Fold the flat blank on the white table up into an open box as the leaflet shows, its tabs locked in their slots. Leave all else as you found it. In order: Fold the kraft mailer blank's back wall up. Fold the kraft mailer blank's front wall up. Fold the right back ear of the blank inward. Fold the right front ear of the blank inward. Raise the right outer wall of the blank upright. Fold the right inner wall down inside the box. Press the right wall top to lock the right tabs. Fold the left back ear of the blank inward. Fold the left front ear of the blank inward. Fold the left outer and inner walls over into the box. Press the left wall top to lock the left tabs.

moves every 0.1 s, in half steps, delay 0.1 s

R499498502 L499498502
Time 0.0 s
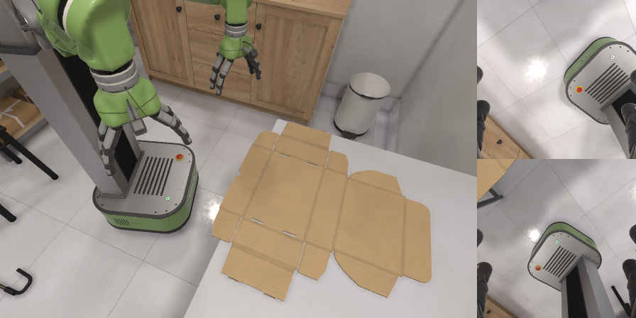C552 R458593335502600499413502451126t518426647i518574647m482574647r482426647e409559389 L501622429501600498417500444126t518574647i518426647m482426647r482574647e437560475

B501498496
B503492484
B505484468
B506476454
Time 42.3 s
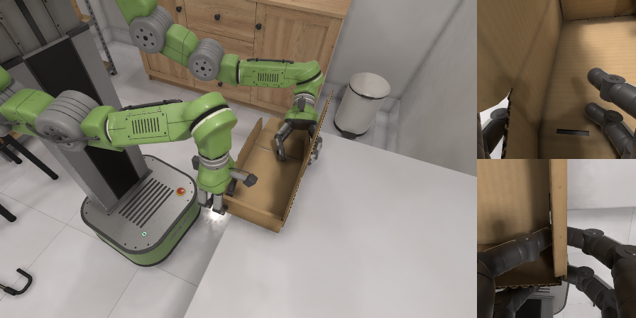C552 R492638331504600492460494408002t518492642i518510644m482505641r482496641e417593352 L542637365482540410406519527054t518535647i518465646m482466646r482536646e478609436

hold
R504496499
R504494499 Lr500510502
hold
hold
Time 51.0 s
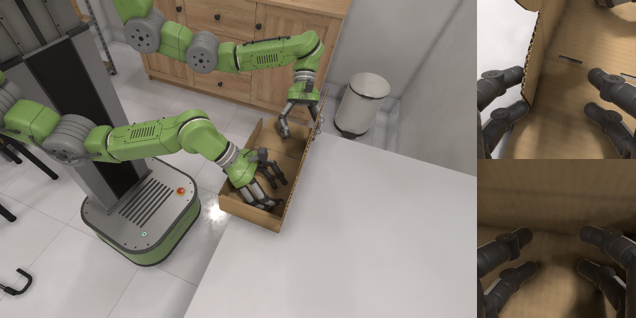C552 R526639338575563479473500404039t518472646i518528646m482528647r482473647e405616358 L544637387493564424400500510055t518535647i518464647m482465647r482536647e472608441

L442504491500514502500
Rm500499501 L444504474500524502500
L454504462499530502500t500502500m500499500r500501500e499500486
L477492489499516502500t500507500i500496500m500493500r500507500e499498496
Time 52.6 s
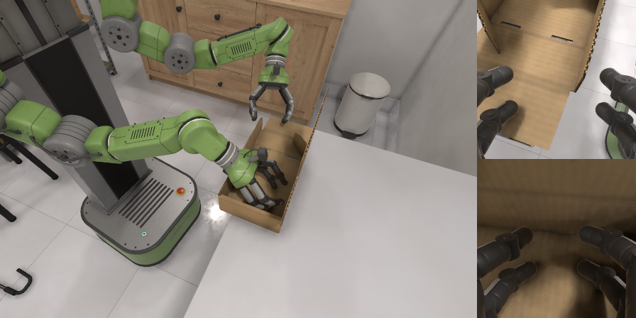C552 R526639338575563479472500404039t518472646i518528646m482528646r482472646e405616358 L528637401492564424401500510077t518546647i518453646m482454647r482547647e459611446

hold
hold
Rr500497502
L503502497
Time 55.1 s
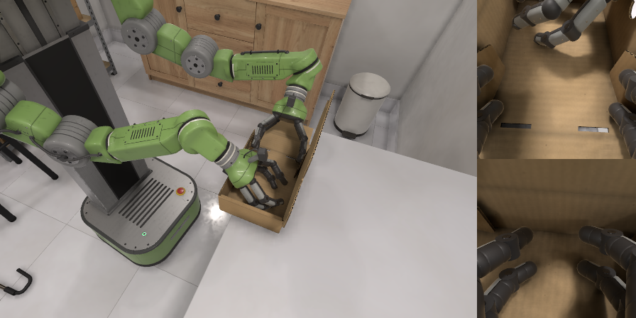C552 R526639338575563479473500404039t518472646i518528646m482528647r482473646e405616358 L529637369470557424407501537113t518564646i518435647m482438647r482562647e474606434

hold
Rr500494502 Li500494498
Li500495498
L504504499
L509504512t500506499i500496499
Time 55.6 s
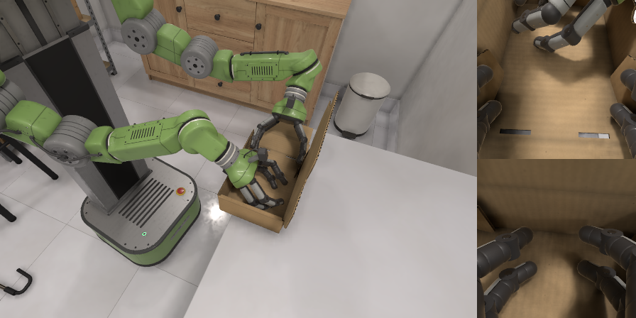C552 R526639338575563479473500404039t518472646i518528646m482528646r482472646e405616358 L529637369470557424407501537113t519565646i518436646m482438646r482562646e474606434

L515504527i500496499
L519502537t500504499i500497499
Re498504500 L520502539t500501500i500500501m500502500r500498500e512500514
L519504537t500492502i500509502m500509502r500491502
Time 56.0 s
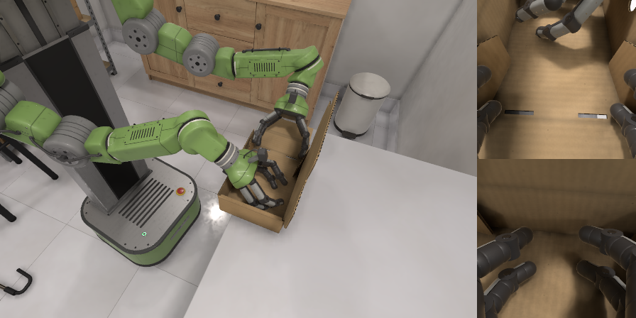C552 R526639338575563479473500404039t518472646i518528646m482527646r482472647e405616358 L532637377470557423407501537116t519567646i518435647m482439646r482561646e476606437

L519504537t500486503i500517503m500516502r500484502
L519502535t500485502i500519502m500517502r500483502
L518502533t500502499i500497499m500493499r500507499
L513504520i500490498
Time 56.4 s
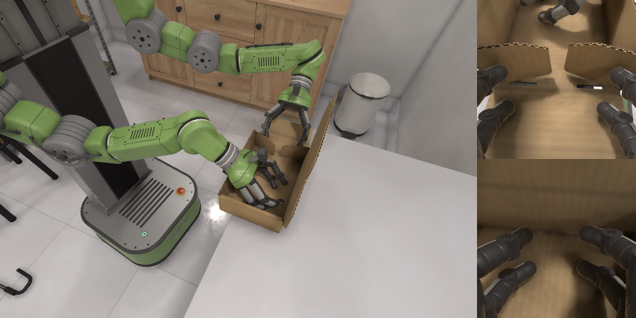C552 R526639338575563479473500404039t518472646i518528646m482527646r482472647e405616358 L535637384470557423407501537088t519554648i518450649m482452648r482548648e478604440

hold
Rm500500501
hold
hold
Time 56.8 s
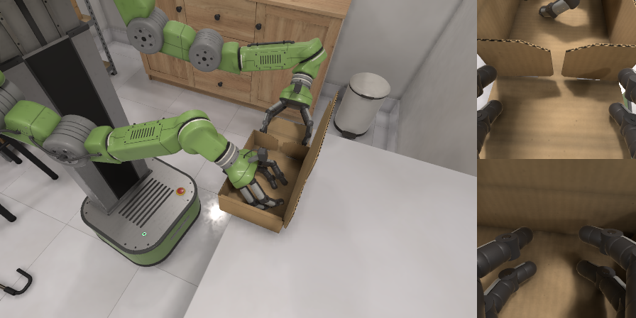C552 R526639338575563479473500404039t518472646i518528646m482528646r482472646e405616358 L536637385470557424407501537108t519562646i518438647m482438647r482562647e479604440

Rm500500502
L505500503
L512490534
L519482563501498504500t500496500i500502500m500502500r500498500
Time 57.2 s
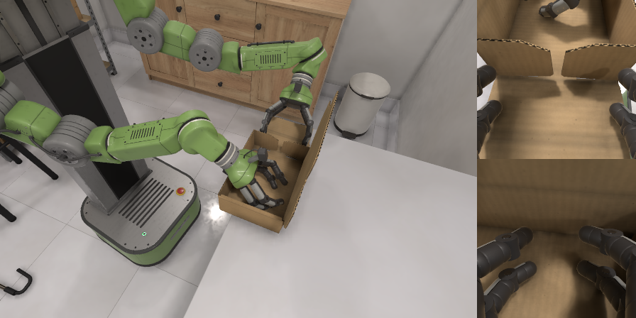C552 R526639338575563479473500404039t518472646i518528646m482528646r482472646e405616358 L537636388470557424407501537108t519562646i518438647m482438647r482562647e479603441

L504488561506486523500t500490500i500508500m500508500r500492500
L483496541508474543500t500487500i500512500m500512500r500488500
L472502527511468553500i500512500m500512500r500488500
L471500525511466555500t500494500i500512500m500512500r500488500
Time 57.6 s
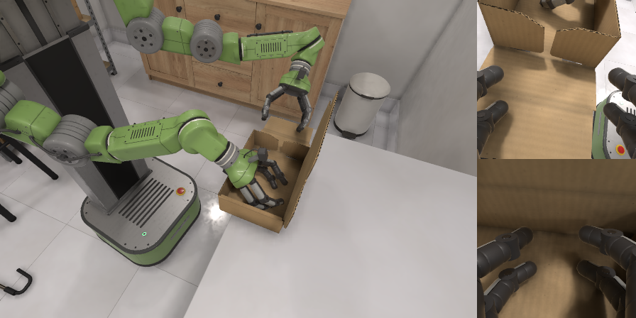C552 R526639338575563479473500404039t518472646i518528646m482528647r482472646e405616358 L534634398469553421405475520086t519550646i518449647m482448647r482551647e477599446

L470502528509466553500t500497500i500512500m500512500r500488500e471496515
Re498512499 L469502526509466553500t500496500i500512500m500512500r500488500
Rm500501501 L471502525509466555500t500494500i500505500m500510500r500495500
L471502525509468555500t500492500i500505500m500505500r500495500
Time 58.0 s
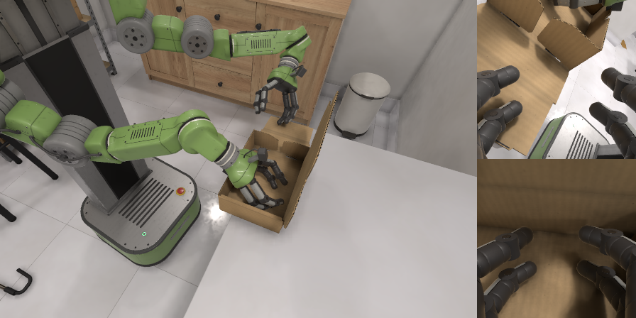C552 R526639338575563479473500404039t518472646i518528646m482528647r482472646e405616358 L527633404471546416421439494068t519545646i518461647m482462647r482539647e470598449

L469502526509468553500t500491500i500504500m500503500r500496500
L469502526511468553500t500495500
Rm500500502 L469500526511466553500t500495500e461496507
L473504525508470551500i500506499m500506499r500494499e462506505
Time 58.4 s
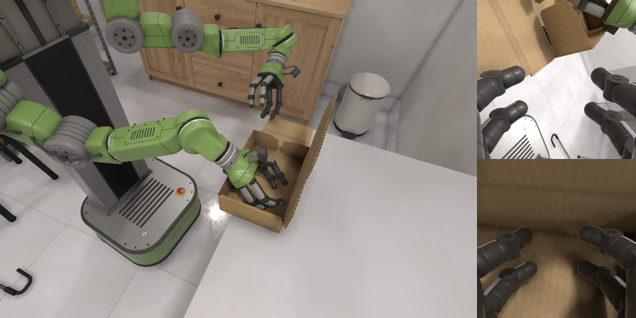C552 R526639338575563479473500404039t518472646i518528646m482528646r482473646e405617358 L520633411475542413455415472057t519537646i518464647m482464647r482536647e461595451

L482526512506482534500t500491498i500514497m500515497r500486497e478516503
Re498508500 L492546500503494512500t500499500i500499500m500499500r500501500e492524500
L496558493m500496501r500504501
L504554491
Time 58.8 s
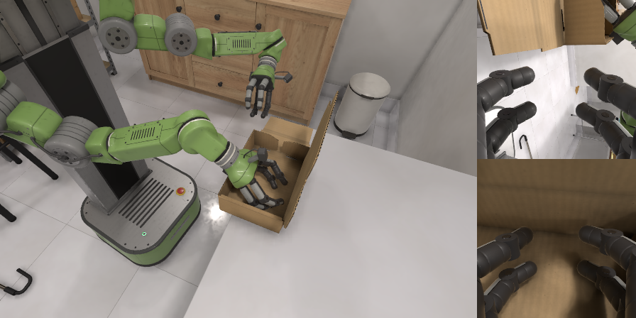C552 R526639338575563479473500404039t518472646i518528646m482528647r482472646e405617358 L516641412477540411470410467049t519534646i518468646m482469646r482532646e458600451

Rr500493503 L528532479
L552506469500500500500i500499500
L542472478m500499500
Rr500493502 L518448489
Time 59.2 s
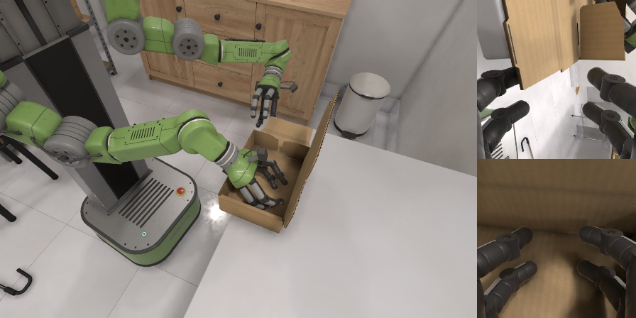C552 R526639338575563479473500404039t518472646i518528646m482528647r482473647e405617358 L523642408476539411470410468054t519535646i518465647m482466647r482534647e465601451

L506442492
L509448487
L533456474496496501500
Rr500493502 L555458462492492502500i500502500
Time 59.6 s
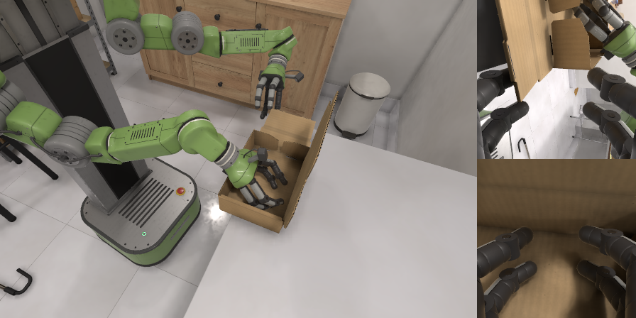C552 R526639338575563479473500404039t518472646i518528646m482528647r482472647e405617358 L526630405478539411471410468056t519535646i518463647m482465647r482534647e465596450

L551466463492488508500
L540470468491482513500i500503500
L532474470491480514500i500504500
Rr500492502 L528474471492480516500
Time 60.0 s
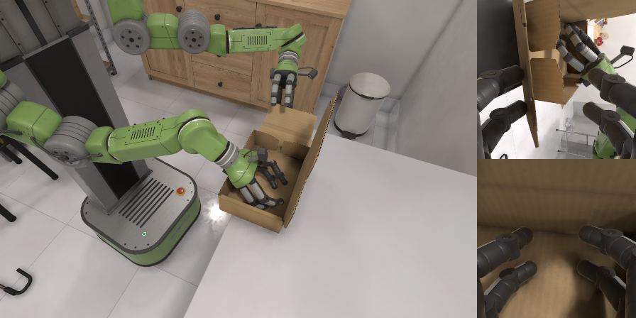C552 R526639338575563479473500404039t518472646i518528646m482528647r482473647e405617358 L535623398485532406481406471054t519535646i518465647m482464647r482534647e469595449

L523480466487482513500i500502500
L520488462480484509500i500499500m500503500
Rm500501501 L517492459477486508500
L515494459477486506500
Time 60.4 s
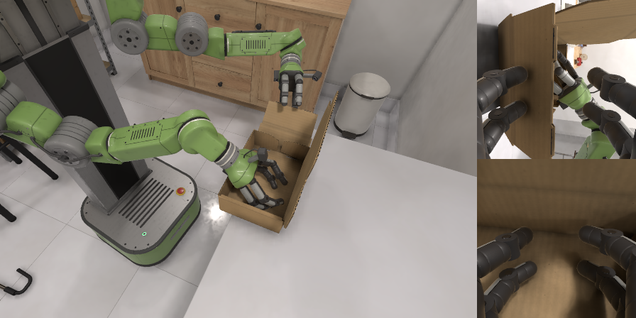C552 R526639338575563479473500404039t518472646i518528646m482528647r482473647e405617358 L539618390495517402493402484053t519535646i518465647m482464647r482534647e468597447

L515502461477484508500
Rr500492502 L516510463478484509500m500503499
L516514465478484509500
L516520465481484507500
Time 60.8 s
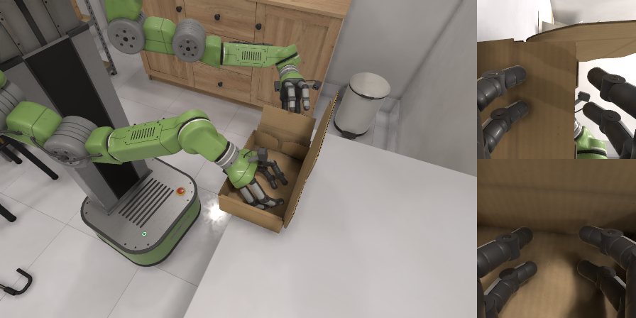C552 R526639338575563479473500404039t518472646i518528646m482528646r482473646e405617358 L542619383504502400499400498054t519535646i518465647m482466646r482534647e465601445

L512530466498482499500
L507540468513480493500m500499501
Rr500491502 L503532479513484495500
L502518489m500497501
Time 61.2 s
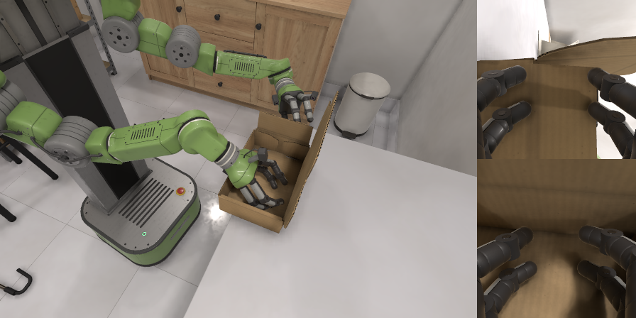C552 R526639338575563479473500404039t518472646i518528646m482528646r482472646e405617358 L544625378516505401497400495054t519535646i518465647m482468646r482537647e460604443

hold
Rm500500502 Lm500496501
L503504495504500499500t500503500i500497500m500493501r500501500
L500502490517500494500m500491501r500502499
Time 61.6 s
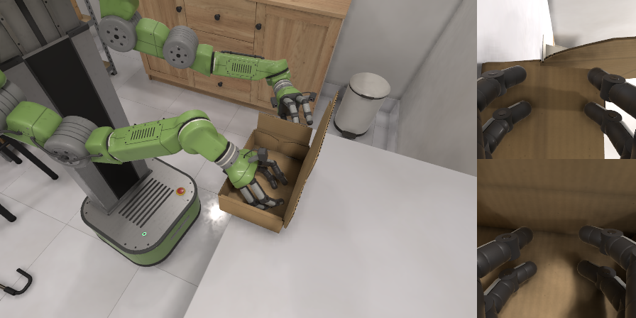C552 R526639338575563479473500404039t518472646i518528646m482528646r482472646e405617358 L544625378517507402496400492056t519536646i518464647m482465646r482536647e459604443

L498498482530500489500m500492501
L495496481537502485500m500493501r500502500
L495498481537502485500t500501500i500499500m500494501r500503500
L495500481536502485500
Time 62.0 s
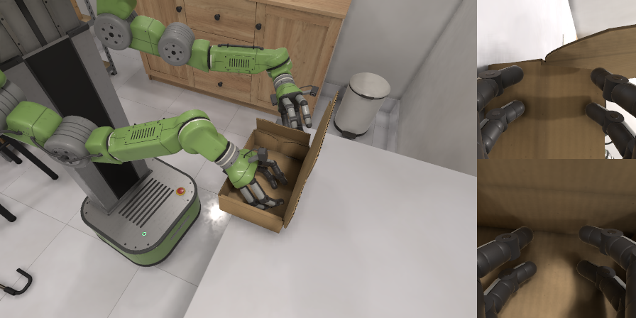C552 R526639338575563479473500404039t518472646i518528646m482527646r482472646e405617358 L543624375518527405486406470059t519538646i518462647m482459647r482537646e456600442

L498502482534504488500m500502499
L498502482535504490500
Rm500501501 L498504484535504490500m500504499r500502501
L498504484535504490500m500502500
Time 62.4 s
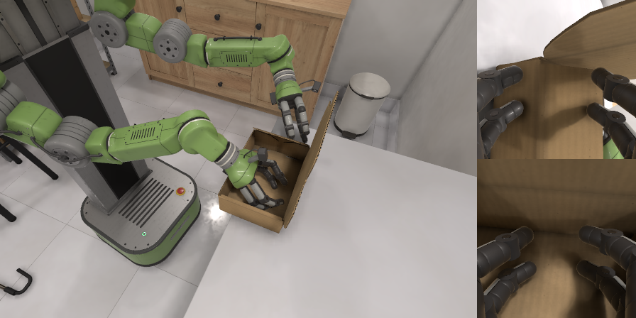C552 R526639338575563479473500404039t518472646i518528646m482527646r482472646e405617358 L542625372519547414477417449060t519538646i518462647m482460646r482539646e455597440

L498504484535504490500t500499500i500501500m500501500r500500501
Rm500502502 L498508484540504486500m500501500
L496512482543502483500r500499500
Rr500492503 L496514482545500483500m500501500
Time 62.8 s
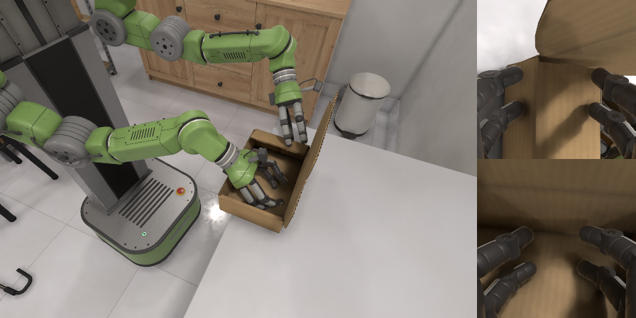C552 R526639338575563479473500404039t518472646i518528646m482528646r482472646e405617358 L541626370523567429468436430059t519538646i518463647m482461646r482539647e454594437

L496516484545500483500t500497500i500503500m500503500r500497500
L499518488541500484500t500495500i500505500m500501500r500495500
L502520491537500485500m500500501
L502522493534500486500m500499500r500495500
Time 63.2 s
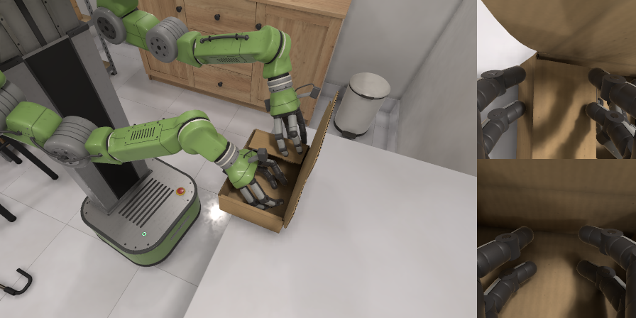C552 R526639338575563479473500404039t518472646i518528646m482528646r482472647e405617358 L540629368532581451462464415051t519533646i518466647m482462647r482537646e453593433

L501522494532500486500t500498500i500504500m500504500
L501522494531498484500t500494499i500509498m500511498r500491499
L501524496531498484500
L504528501526500488500m500507499
